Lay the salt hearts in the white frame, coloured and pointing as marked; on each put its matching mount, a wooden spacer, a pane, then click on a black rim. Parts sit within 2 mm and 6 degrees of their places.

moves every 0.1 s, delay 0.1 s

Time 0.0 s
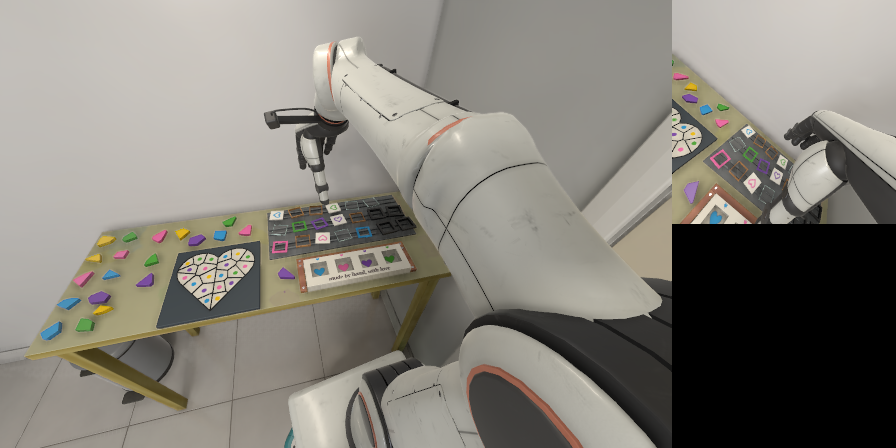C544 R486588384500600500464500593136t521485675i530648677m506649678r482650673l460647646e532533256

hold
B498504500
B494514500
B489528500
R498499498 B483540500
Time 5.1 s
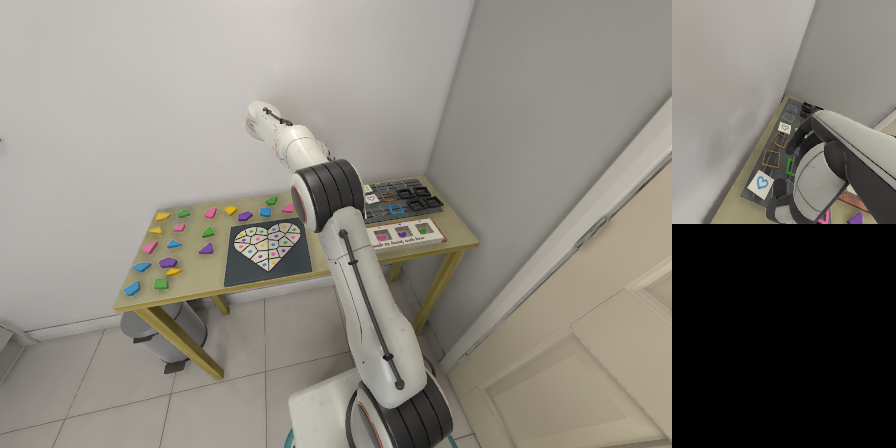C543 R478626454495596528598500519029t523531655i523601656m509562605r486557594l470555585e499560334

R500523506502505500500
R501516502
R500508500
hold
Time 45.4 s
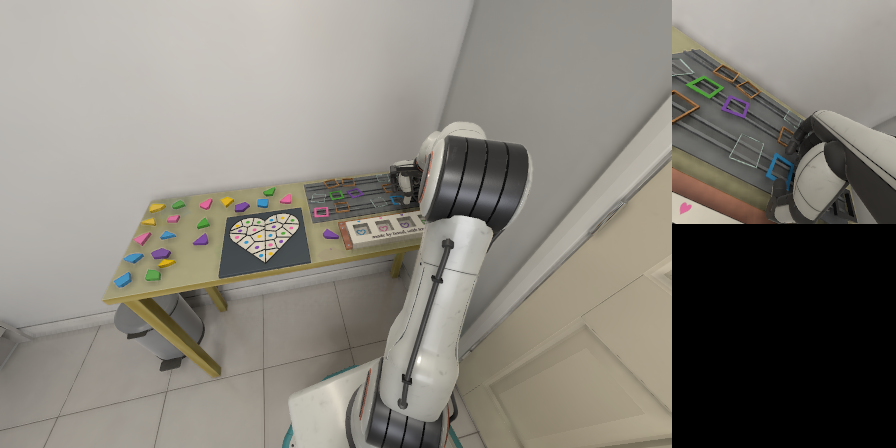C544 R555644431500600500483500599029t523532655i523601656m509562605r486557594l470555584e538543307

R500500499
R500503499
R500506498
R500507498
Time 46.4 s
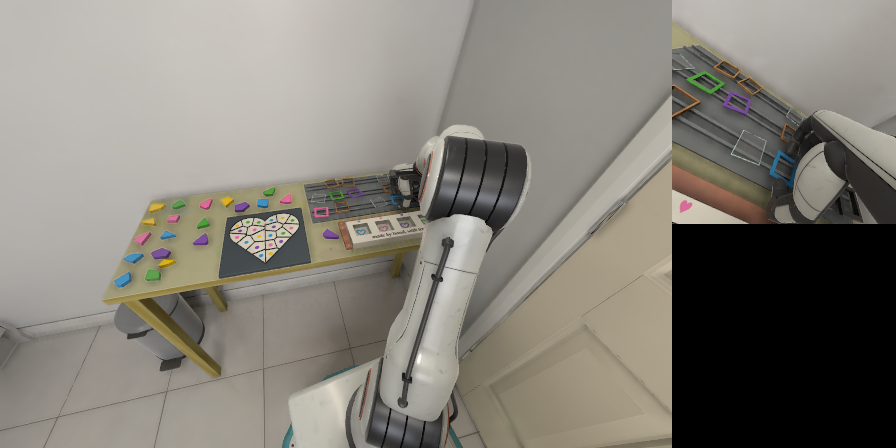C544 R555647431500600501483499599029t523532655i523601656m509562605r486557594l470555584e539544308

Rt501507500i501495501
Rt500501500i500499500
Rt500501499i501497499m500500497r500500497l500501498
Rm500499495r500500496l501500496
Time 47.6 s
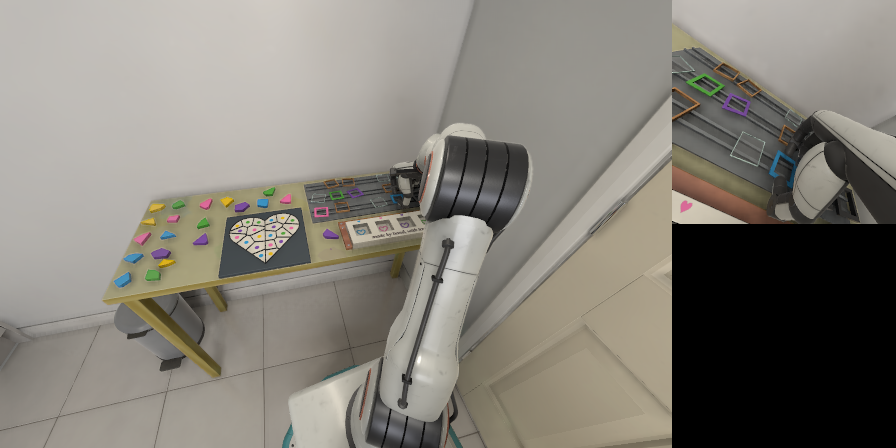C544 R555645431500600501483499599024t524535655i523598657m509562598r486558587l470557579e538543307

R476486472
R470493466500498500500
R467497463
R466499462499498500500
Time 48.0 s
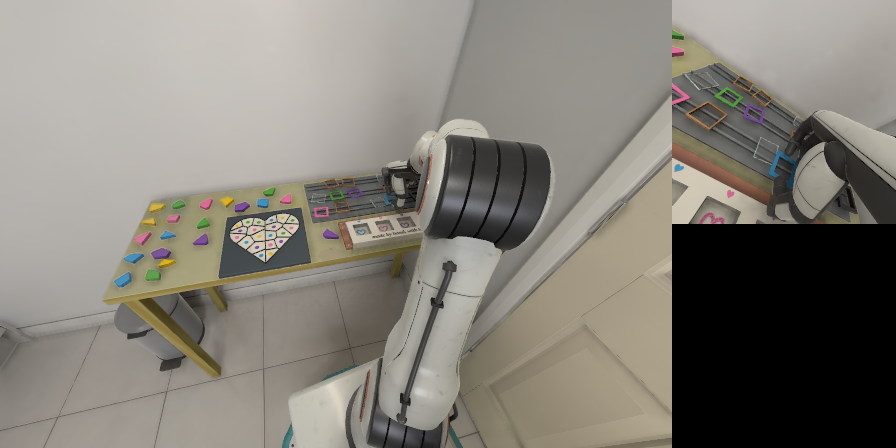C544 R546639420500600502482498598024t524535655i523598657m509562597r486558587l470557578e533537295

R466500461499498500500
R466500461
R469500464499498501500
R471500467
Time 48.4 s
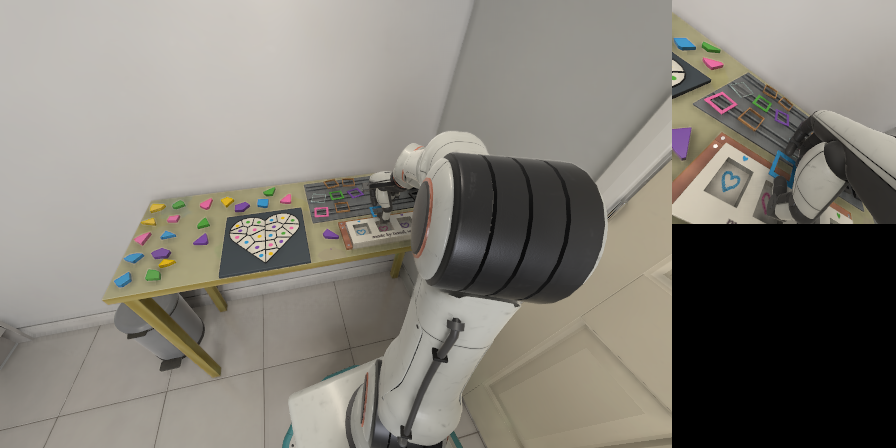C544 R531639404500600502480498598024t524535655i523598657m509562597r486558587l470557578e528533278

R476501473
R481502478499499500500
R488505486
R493506492499499501500
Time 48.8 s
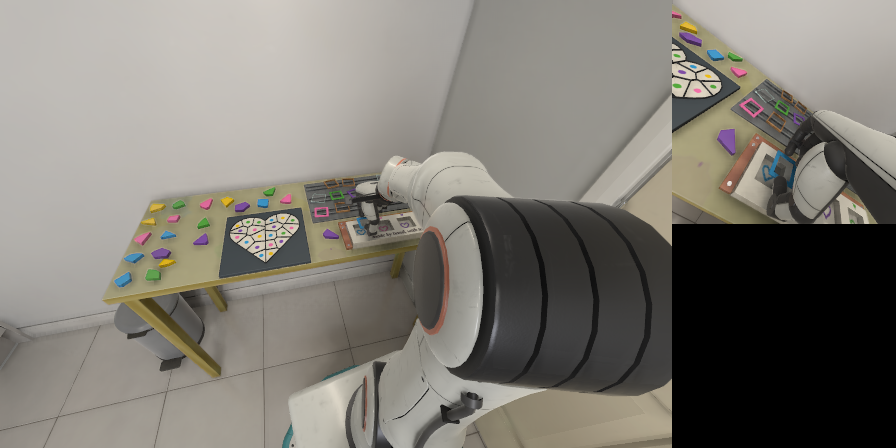C544 R521640392500600502478498598024t524535655i523598657m509562597r486558587l470557578e526533266

R497504497
hold
R500500500
hold
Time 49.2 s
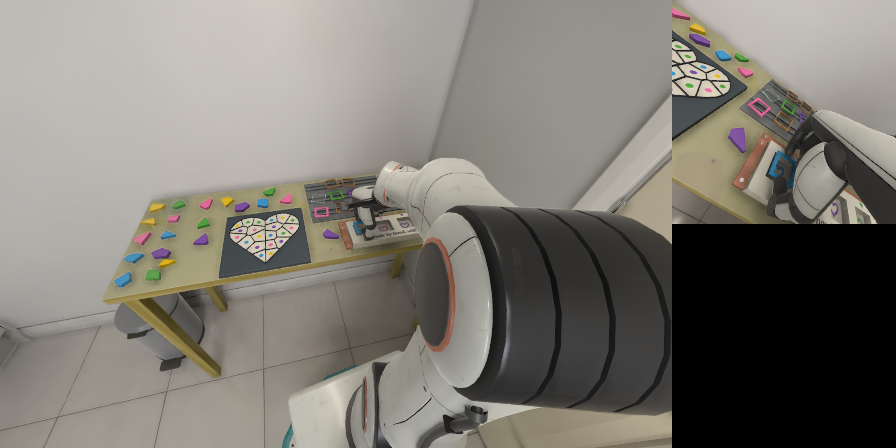C544 R519641389500600501477499597024t524535655i523598657m509562597r486558587l470557578e526533265

hold
hold
R501500500
hold
hold
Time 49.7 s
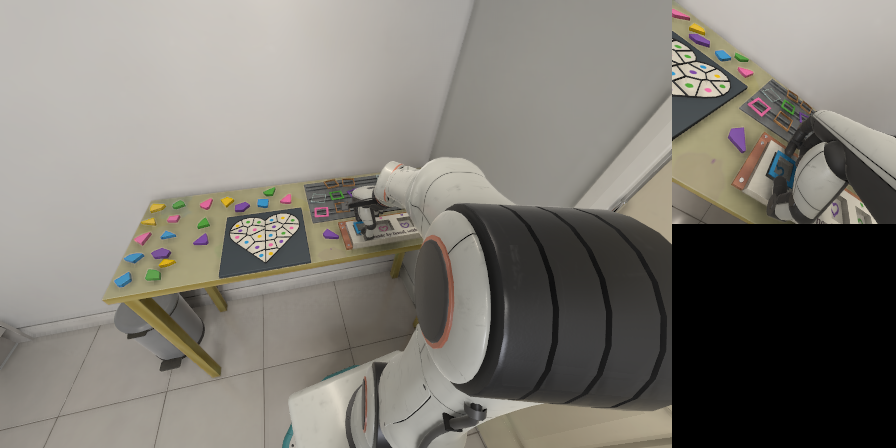C544 R519642390500600501477499597024t524535655i523598657m509562597r486558587l470557578e526533265

hold
R500504500500499500500
R500507500
R500505500500499500500
R500501500
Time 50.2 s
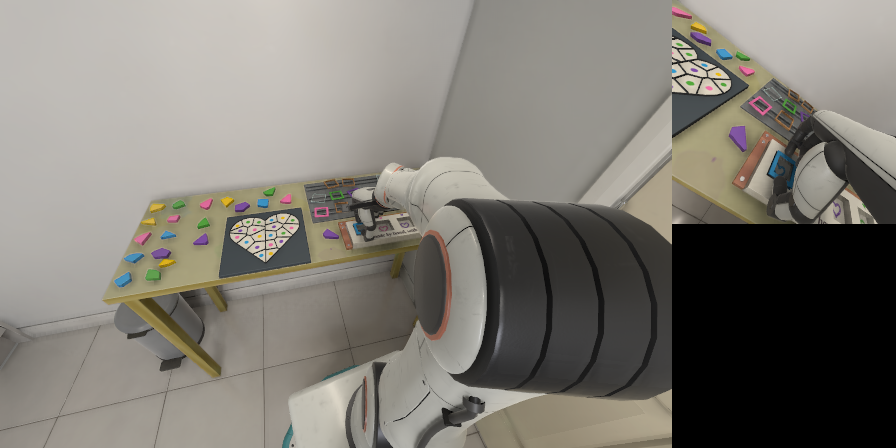C544 R519643390500600501476499597024t524535655i523598657m509562597r486558587l470557578e526533267

hold
hold
Rt500501500i501498499
Rt500501500i500499500l500500501
Rt500499500i500501500l500500501
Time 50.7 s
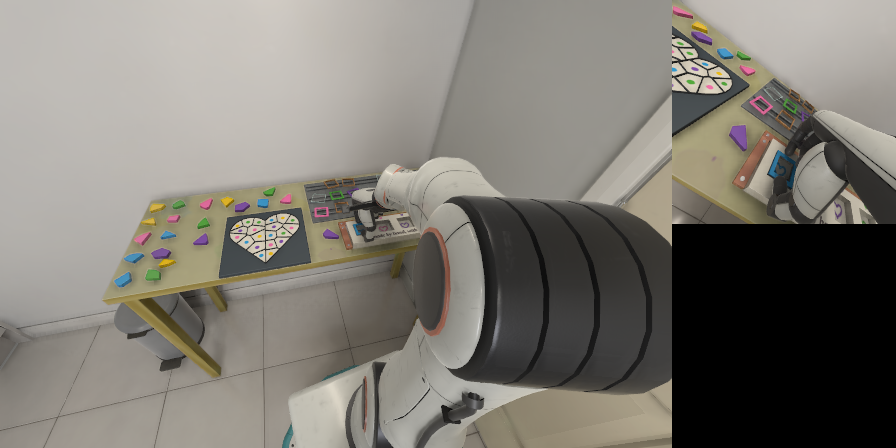C544 R519644390500600501476499597024t524535655i523598657m509562597r486558587l470557578e526533267

Rt500498500i500502500l501500500
Rt500497500i500503500l501500499
hold
Rm500500502r500500501l500500501
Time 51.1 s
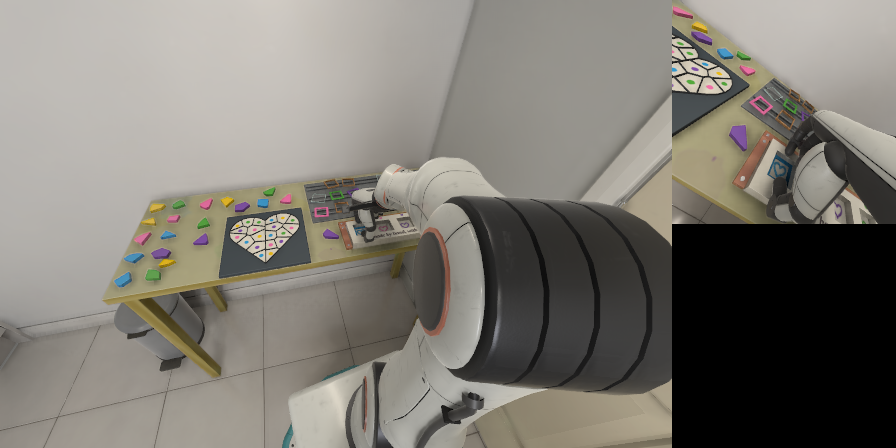C544 R519644390500600501476499597027t524533655i524600657m509562597r485558587l470557579e526533267

hold
hold
Rr500500501
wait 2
R499494501
R496489503
R488488509500502502500m500500502r500500502l501499502
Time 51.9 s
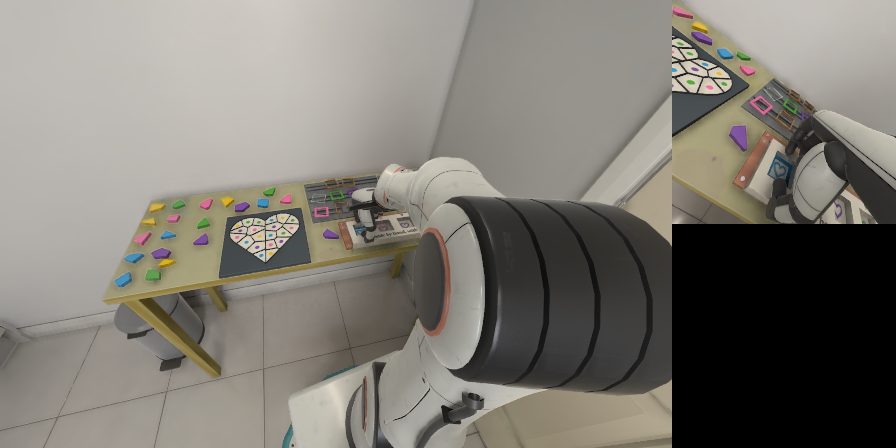C544 R519643390499600501476499597029t524532655i524601657m509562599r486558588l469557580e526533267

R479491515499503504500m500500504r500500503l501499503
R470496522499504504500i500500499m500500504r500500503l501499503
R466499526499504505500m500500503r500500503l500500502
R463499527499505506500m500500502l500500502
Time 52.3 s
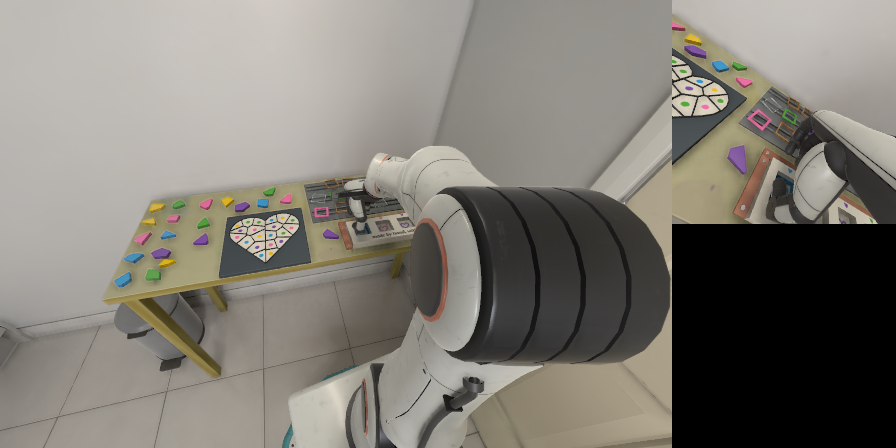C544 R510639396496600500480499598029t524532655i524601657m509562603r486558591l470556583e526533271

R463499527500505506500
R465500525501505506500m500500501l501500501
R469501522501504505500r500499501
R475504518501503504500
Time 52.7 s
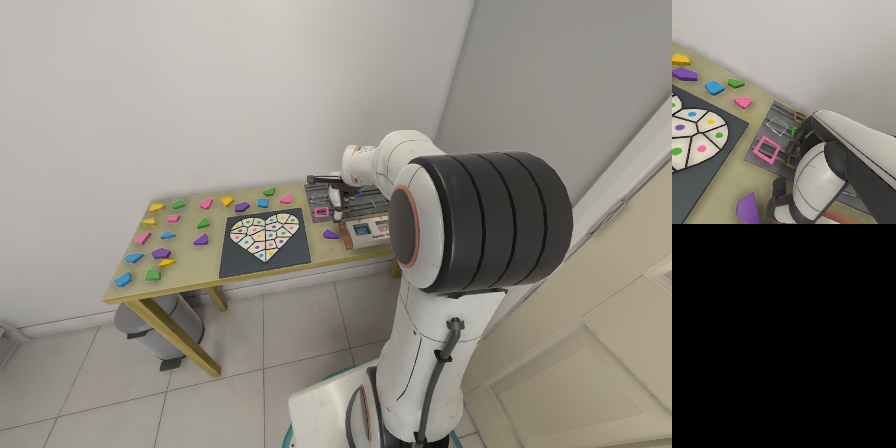C544 R494639407488599498487500599029t524532655i524601656m509562605r486558593l469556584e524534283

R481508513501502504500
R490510506501502503500
R497508502
R500505500
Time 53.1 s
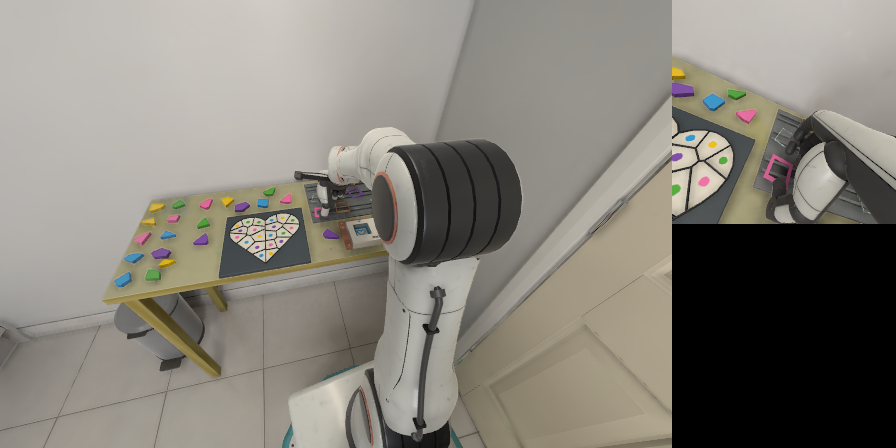C544 R485643413483599499491500600029t524532655i524601656m509562605r486557594l470556585e522536290

hold
hold
hold
hold
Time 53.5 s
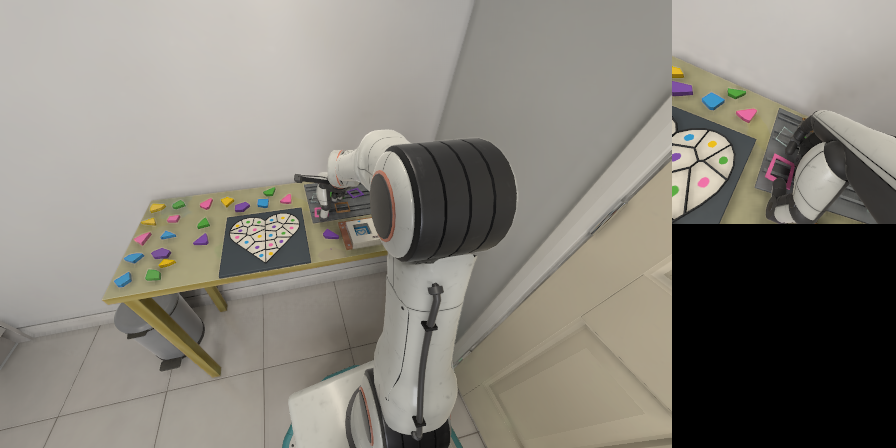C544 R485644414483598499491499600029t524532655i524601656m509562605r486557594l470556585e522536291

R500503499
R499507499
R499508499
R500505499
hold
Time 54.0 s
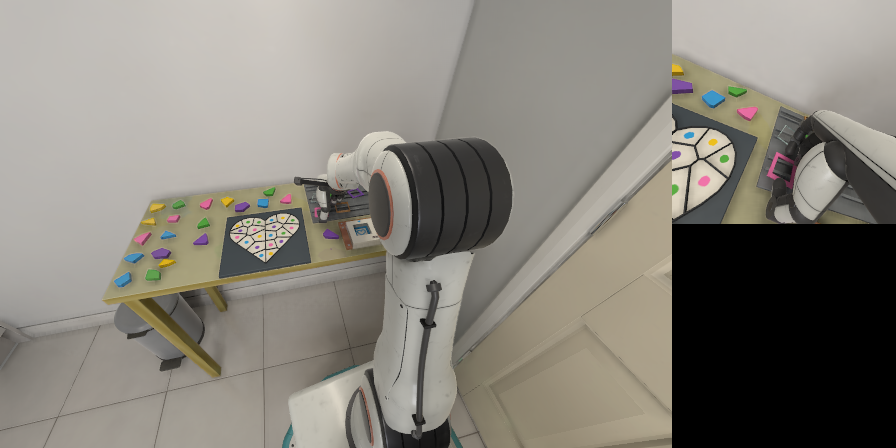C544 R485647414483598499491499600029t524532655i524601656m509562605r486557594l470556585e522536292

hold
hold
Rt500505499i500495500
Rt500510499
Rt500507499i500495500
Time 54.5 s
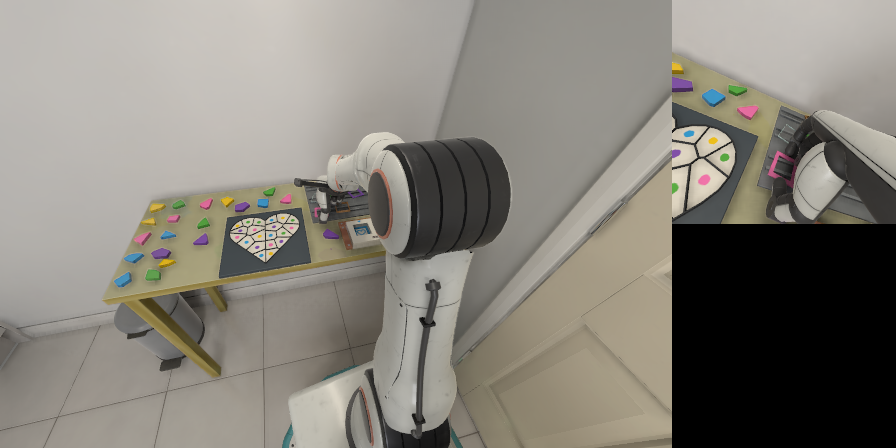C544 R485647413483598499491499600024t524534655i524598656m509562605r486557594l470556585e522536292

Rt500501499i500499499
Rt500501499i500497499m500500497r500501497l500500497
Rm500500496r500500496
Rm500500495r500500496l501500496
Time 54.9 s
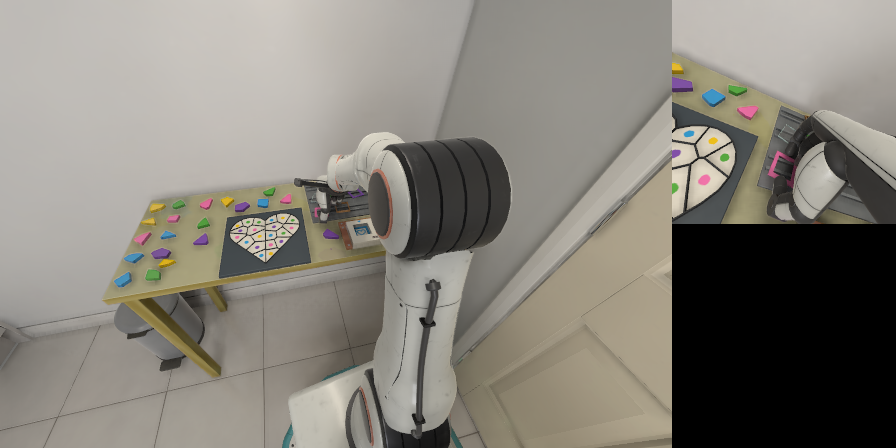C544 R485647413483598500491499600024t524535655i524599657m509562603r486557592l470556583e522536292

Rm500500496r500501496l501501497
hold
Rm500501497r500501497l500501498
hold
R501496499
